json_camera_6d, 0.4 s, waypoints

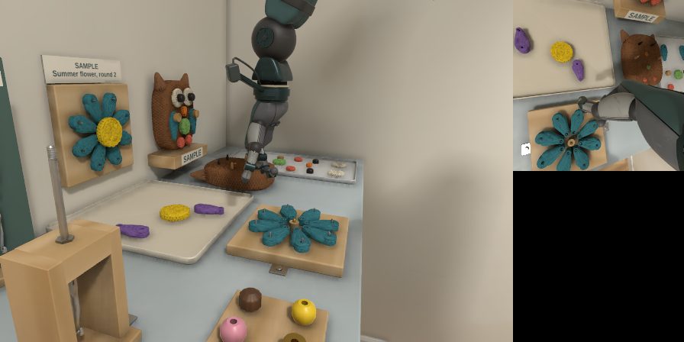R 22 12 574, 21 93 -30, -33 36 87, 0, tips 56 53 112, 21 42 63, 5 40 110. Base. Camera 259, 3 -96 -29
{"arm": {"position": [0.022, 0.012, 0.574], "rotation": [-0.918, 0.087, -0.388, -0.334, 0.359, 0.872], "gripper": 0.000, "thumb": [0.056, 0.053, 0.112], "index": [0.021, 0.042, 0.063], "middle": [0.005, 0.040, 0.110]}, "base": [0.000, 0.000, 0.000]}

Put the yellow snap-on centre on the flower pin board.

{"arm": {"position": [0.013, 0.012, 0.574], "rotation": [-0.898, 0.077, -0.434, -0.387, 0.336, 0.859], "gripper": 0.017, "thumb": [0.018, 0.014, 0.125], "index": [0.021, 0.046, 0.105], "middle": [0.004, 0.080, 0.125]}, "base": [0.000, 0.000, 0.000]}
